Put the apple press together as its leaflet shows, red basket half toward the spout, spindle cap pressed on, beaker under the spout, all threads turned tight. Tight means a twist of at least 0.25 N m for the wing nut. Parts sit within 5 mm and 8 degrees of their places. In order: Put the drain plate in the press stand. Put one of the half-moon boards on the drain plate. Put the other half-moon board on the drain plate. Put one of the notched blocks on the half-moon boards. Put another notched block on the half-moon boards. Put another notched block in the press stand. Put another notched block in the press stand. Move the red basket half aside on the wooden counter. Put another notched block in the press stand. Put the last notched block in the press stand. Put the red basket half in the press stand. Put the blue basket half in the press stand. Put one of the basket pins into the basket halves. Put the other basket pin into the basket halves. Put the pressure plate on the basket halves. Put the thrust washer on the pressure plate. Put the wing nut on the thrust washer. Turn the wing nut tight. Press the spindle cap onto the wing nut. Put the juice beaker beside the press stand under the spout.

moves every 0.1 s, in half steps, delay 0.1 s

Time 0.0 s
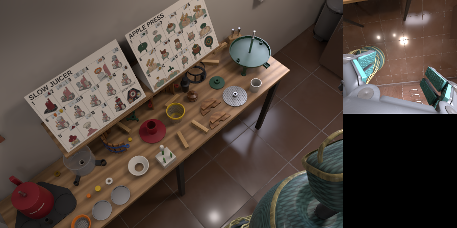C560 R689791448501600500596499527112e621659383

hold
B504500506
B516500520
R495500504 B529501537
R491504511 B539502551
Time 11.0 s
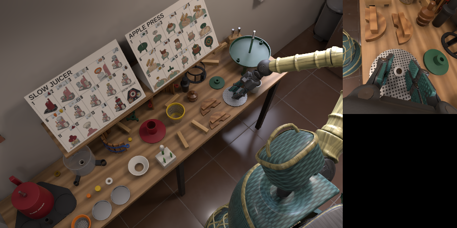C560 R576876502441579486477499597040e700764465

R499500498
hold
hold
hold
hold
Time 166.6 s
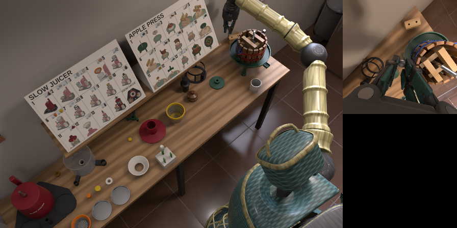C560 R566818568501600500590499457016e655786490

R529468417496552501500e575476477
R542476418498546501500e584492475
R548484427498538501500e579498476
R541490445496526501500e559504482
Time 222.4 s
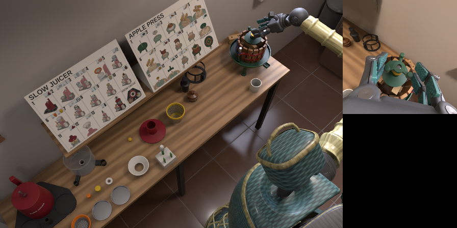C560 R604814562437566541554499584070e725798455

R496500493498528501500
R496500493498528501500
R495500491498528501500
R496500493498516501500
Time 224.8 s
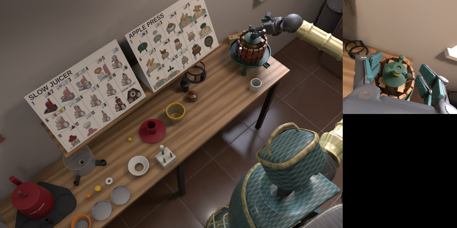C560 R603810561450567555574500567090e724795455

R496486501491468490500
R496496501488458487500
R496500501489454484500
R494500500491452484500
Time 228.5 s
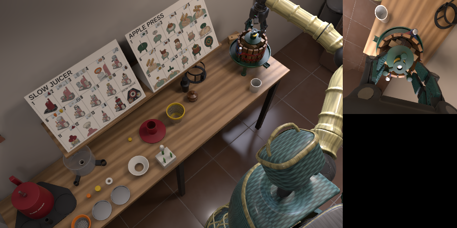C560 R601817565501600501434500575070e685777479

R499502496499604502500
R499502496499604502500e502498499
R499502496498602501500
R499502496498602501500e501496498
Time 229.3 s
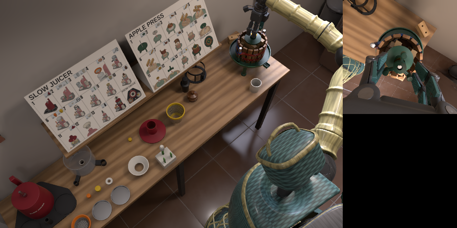C560 R601817565500600502576499565070e685775478

R498502494495604504500
R498502494495602505500e505498496
R498502494497602505500
R498502494497600505500e507498496
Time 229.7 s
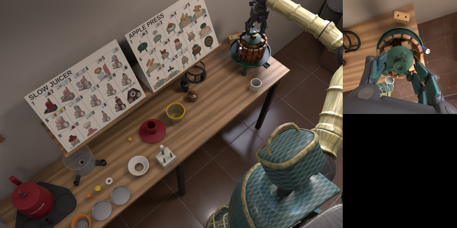C560 R601817565500600501600500492070e685773478

R496502495497598505500
R496502495497598505500e507498496
R496502495499598504500
R497502497499598504500e507498496
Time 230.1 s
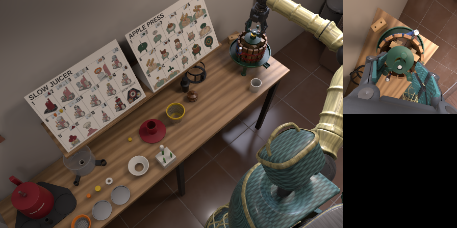C560 R601818565499600500568501426070e685771477

R497502497499598502500
R497500497501598502500e507496494
R497500497501598502500
R497500497499598502500
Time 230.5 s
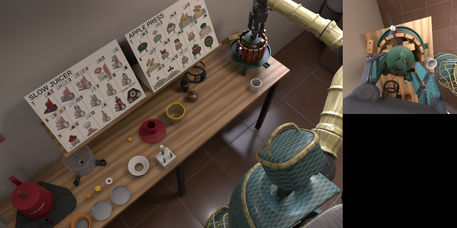C560 R601818565499600502499502400070e685770476

R497500497498576501500e501494498
R497500497498536501500
hold
hold
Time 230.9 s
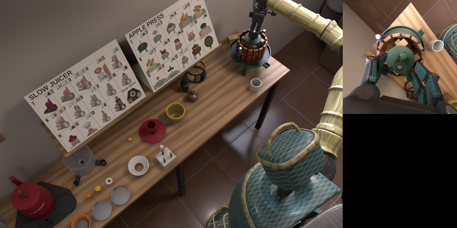C560 R601818565499600502465502406070e685769476

R498498499500500500500
hold
hold
hold
R498498499500500500500
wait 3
R498498499500500500520
hold
hold
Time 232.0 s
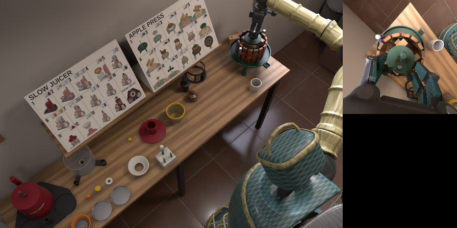C560 R601818565499600502464502407080e685769476

hold
R501498498500498500500
R499500498500472500500
R499500498500434500500
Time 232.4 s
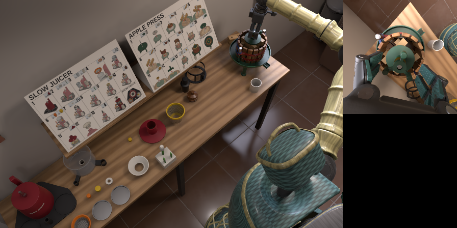C560 R601818564499600502468502405090e685769476

R499500498502412499500e503512503
R499498498502404499500
R499500498502400499500e501514504
R498498499502400499500
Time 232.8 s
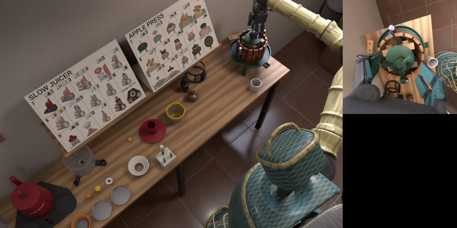C560 R601818564498600501534502406090e686771477

R499500498501400498500e497510505
R499498498502400499500
R499500498502400499500e499510504
R498498501502400499500
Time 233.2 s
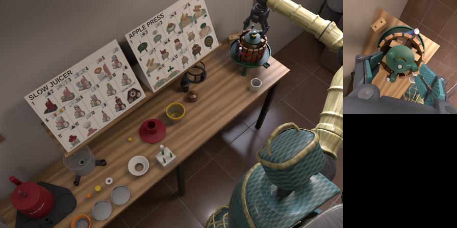C560 R601818564498600500593502465090e686773477

R498498501502400499500e495508505
R498498499501400498500
R499500498501400498500e499508502
R499498498502400499500
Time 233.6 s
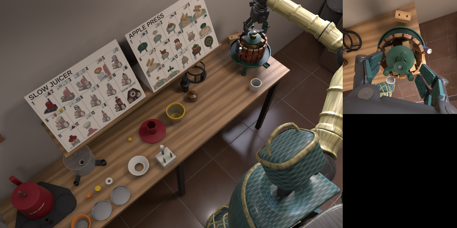C560 R601818564499600499595501531090e685775478

R499500498502400499500e501510502
R498498499502400499500
R498500499502400499500
R498498499502400499500e501508502
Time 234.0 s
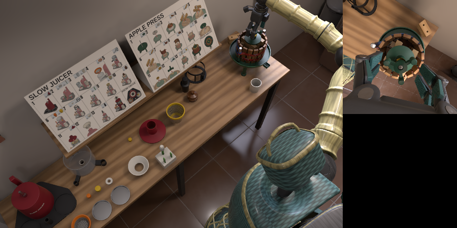C560 R601818564500600500539500592090e685776479

R499498498502400499500
R500500500502400499500e502510501
R499498498502400499500
R497498497502400499500
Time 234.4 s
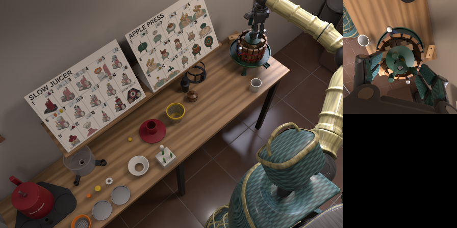C560 R601818564500600500473500596090e685778479

R498498499504402499500e502508501
R498498499504400499500
R500500500502400499500
R499498498502400499500e502508501
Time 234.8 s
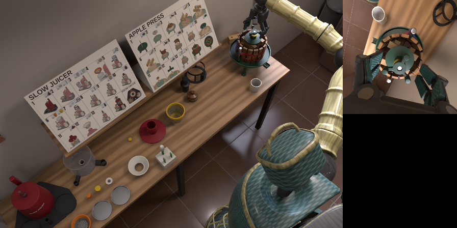C560 R600818564500600502414499550090e686778479

R499498498502400499500
R499498498502414499500
R499498498501452498500
hold
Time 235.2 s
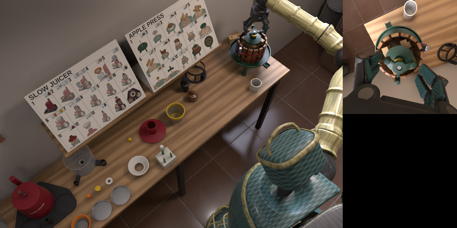C560 R601818564500600502401500484090e686779479

R498498499500498500500
R500500500500500500464e499506502
Re499506502
hold
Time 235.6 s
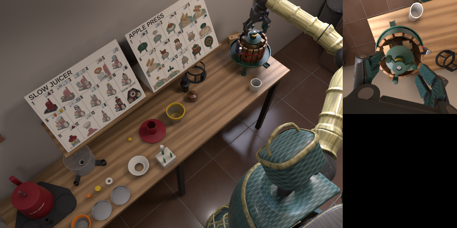C560 R601818564500600502401501483085e686780479

hold
hold
hold
R498498499499544502500
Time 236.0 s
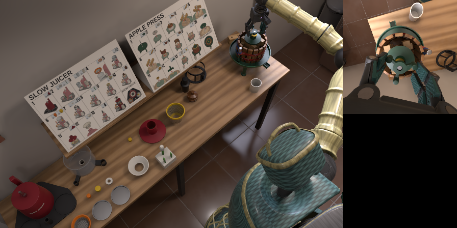C560 R601818564500600502401501483070e686780479

R498500499499586502500e498498501
R498500499499600502500
R498500499499600502500e500498500
R498500499499600502500
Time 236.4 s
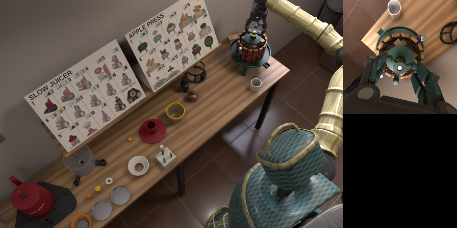C560 R601818564501600501414500551070e685779479

R498500499499600502500e501496498
R498500499501600502500
R499498498500602500500e501496498
R499498498498602501500
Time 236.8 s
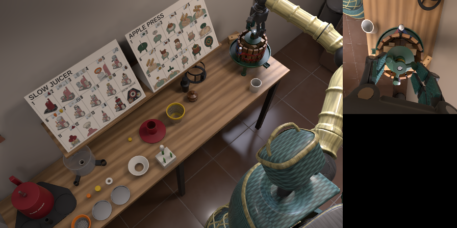C560 R600819565501600501484500599070e685778479

R499498498498600501500e501496498
R499498498498600501500
R499498496498600501500e501496498
R499498496496600501500
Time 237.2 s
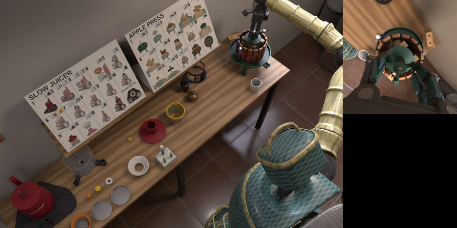C560 R601819565500600501548499587070e685776479

R499498496497602503500e501496498
R499498496497602503500
R499498496495600504500e501498498
R498498494495600504500
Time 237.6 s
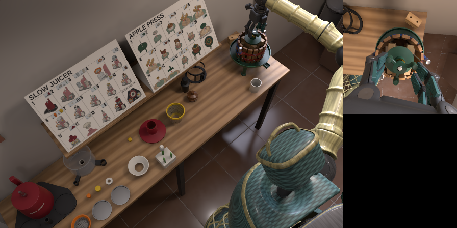C560 R601819565500600501596499529070e685775478

R498500494497600505500e506500498
R498500494497600505500
R498500494497600505500
R498500494497600505500e509496493
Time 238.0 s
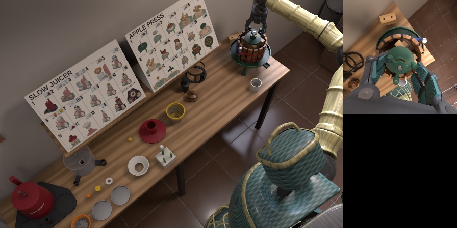C560 R601819565500600500589500454070e685772478

R496500495499600504500
R496500495499602504500e507498496
R496500495501602504500
R496500495501600504500e509496495
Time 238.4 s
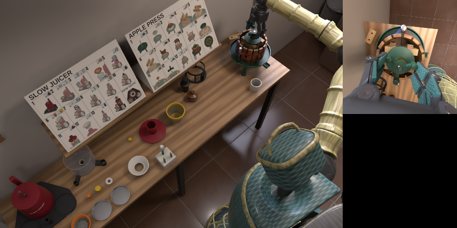C560 R601819565499600501531501405070e685771477

R496500495501600502500
R496500495501598502500e505492495
R495500495501570502500
R495500497501528502500
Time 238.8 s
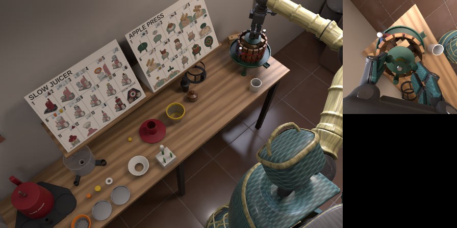C560 R601819565499600502465502406070e686769476

hold
hold
R498498499500500500500
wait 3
R498498499500500500500
hold
hold
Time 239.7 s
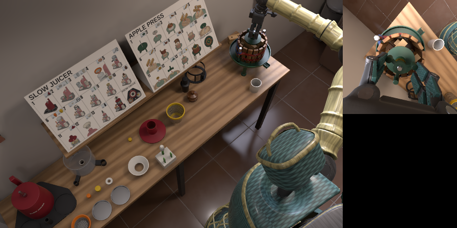C560 R601819565499600502462502408070e686769476

hold
R498498499500500500520
hold
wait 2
R499500498500496500500
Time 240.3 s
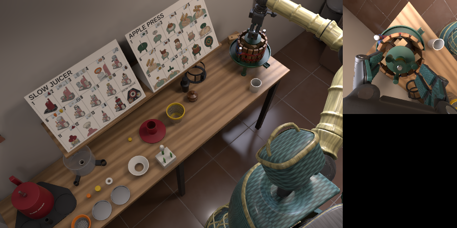C560 R601819565499600502462502408090e685769476

R499500498500466500500
R497500497502430499500
R497498497502412499500e503512503
R498498499502404499500
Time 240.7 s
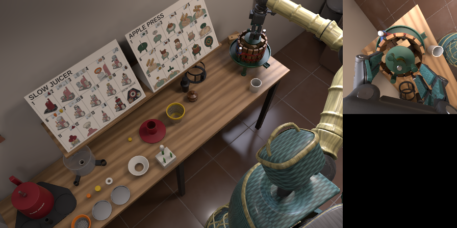C560 R601819564499600502496502400090e686770476

R500500500502400499500e501514504
R500498500502400499500
R499498498502400499500e499510504
R498498499502400499500
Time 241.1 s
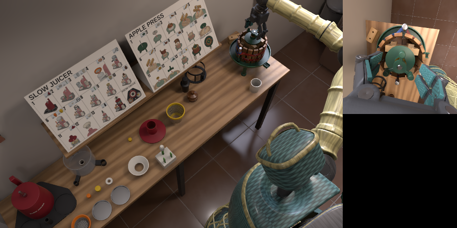C560 R601819564498600501566502425090e686773477

R499500498501400498500e497510505
R499500498501400498500
R499500498502400499500e501510502
R498498499502400499500
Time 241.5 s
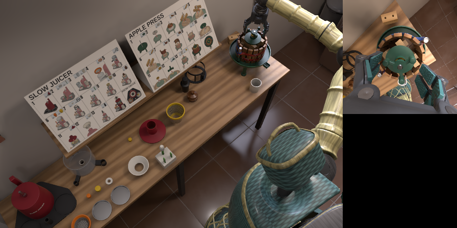C560 R601819564498600500600502502090e686774478

R498498501502400499500e497506503
R498498501502400499500
R499500498501400498500e499510502
R499498498501400498500
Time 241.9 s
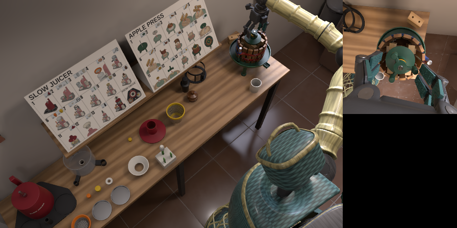C560 R601820565499600500577501564090e685776478

R498498499502400499500
R498498499502400499500e502510501
R499498498502400499500
R500500500502400499500
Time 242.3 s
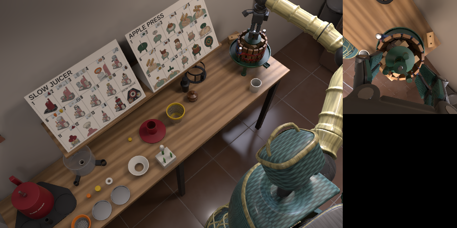C560 R601819564500600500511500599090e685777479

R498498499502400499500e501508502
R497498497502402499500
R499500498502402499500
R500498500502400499500e504506499
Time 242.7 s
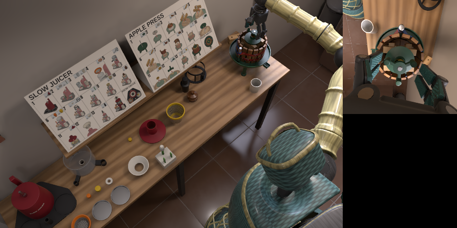C560 R601820564500600501432500574090e685778479

R499498498502400499500
R499500498502400499500e502508501
R499498498502400499500
R499498498502416499500e502508501
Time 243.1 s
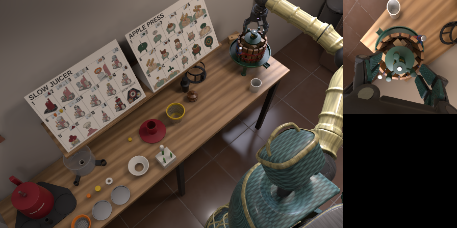C560 R601820564500600501401500515090e686780479

R498498499502456499500
hold
R499498498500498500500
R499498498500500500464
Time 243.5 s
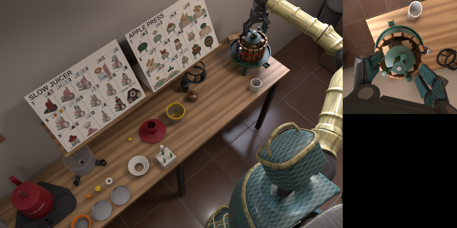C560 R600819564500600502401500485090e686780479

hold
hold
hold
hold
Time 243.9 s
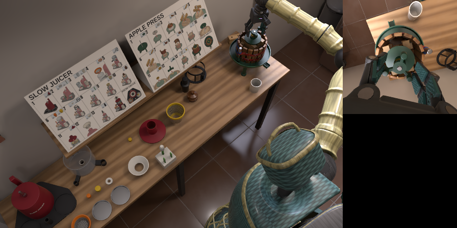C560 R601819564500600502401500486070e686780479

hold
R498500499500542500500
R498500499498586501500e496498501
R498500499498600501500
R498500499499600502500
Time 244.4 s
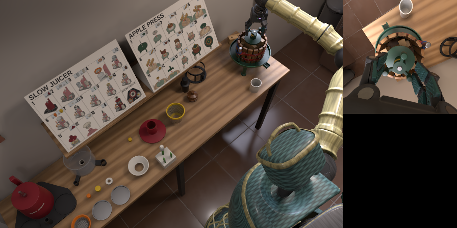C560 R601819564501600502407500536070e686779479

R499500498499602502500e500496500
R499500498499600502500
R499500498499600502500e500498500
R499500498499602502500
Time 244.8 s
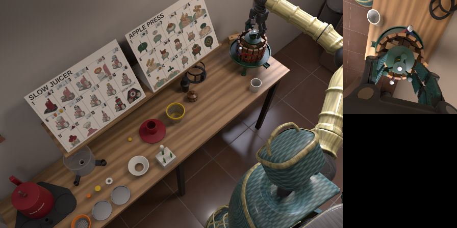C560 R601820565501600501449499586070e685778479

R499502496498600501500e499494498
R499502496498600501500
R499502496496600501500e498498501
R499502496496600501500
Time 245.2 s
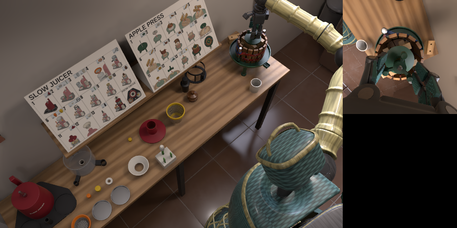C560 R601820565500600501524499597070e685777479

R499502496496600501500e498498501
R499502496495602504500
R499502496495602504500e500498500
R499502496497600503500
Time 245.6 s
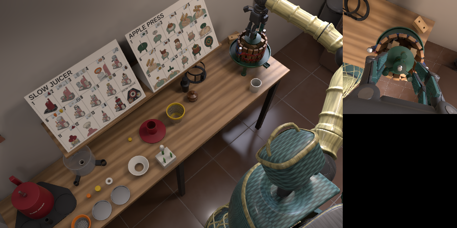C560 R601820565500600501585499552070e685775478

R499502496497600505500e507498496
R499502496497600505500
R499500496497600505500e505498496
R497500497497602505500
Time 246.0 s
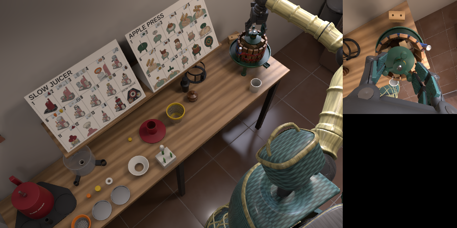C560 R601820565500600500598500479070e685774478

R497500497499602504500e507498496
R497500497501600504500
R497500497501600504500
R497500497501600504500e507496496
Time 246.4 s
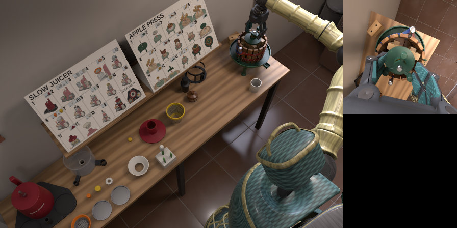C560 R601820565499600500555501417070e685771477

R497500497501600502500
R497500497501600502500e503494497
R497500497501600502500
R497500497501570502500
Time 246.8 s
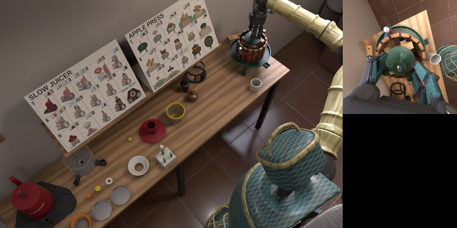C560 R601821565499600502482501402070e686770476

R497500497501528502500
R497500497500506500500
hold
R498498499500500500500
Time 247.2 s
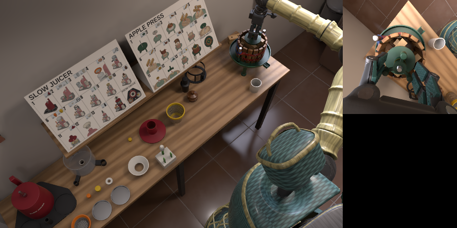C560 R601821564499600502460502408070e686769476

hold
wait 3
R498498499500500500520
hold
hold
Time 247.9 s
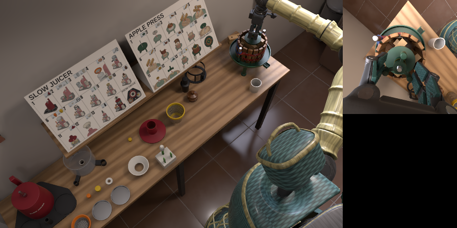C560 R601821564499600502460502409083e686769476

hold
R499500498500476500500
R499500498500438500500
R499498498502412499500e503512503
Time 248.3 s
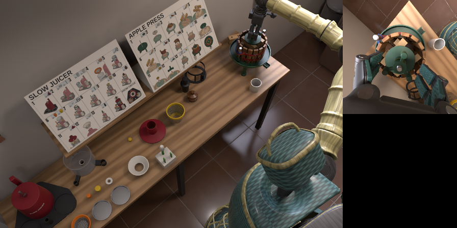C560 R601821564498600502481501402090e686769476

R499498498502404499500
R499500498502402499500e501512504
R498500499502400499500
R499500498502400499500e499512504
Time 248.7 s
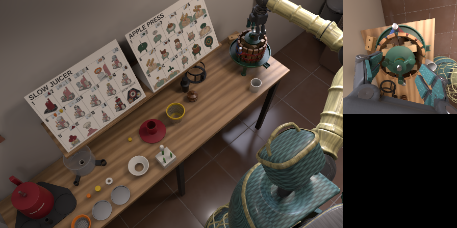C560 R601821564498600501545502410090e686772477

R500498500502402499500
R500498500501402498500e497512505
R498498499502400499500
R498500499502400499500
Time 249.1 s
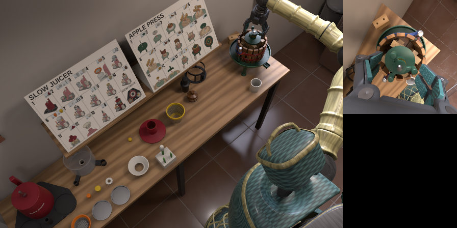C560 R601821564498600500594502466090e686774478

R499498498502400499500e499508502
R499498498502402499500
R500500500502402499500e499508502
R498498501504400499500
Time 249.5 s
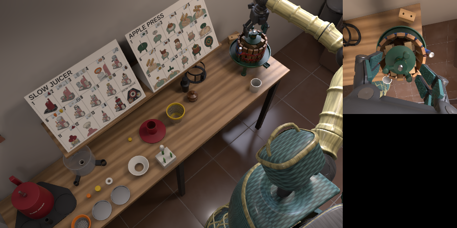C560 R601821564499600499592502540090e686775478

R498498499504400499500e499510504
R497498497502402499500
R499500498501402498500
R500498500501402498500e497506503
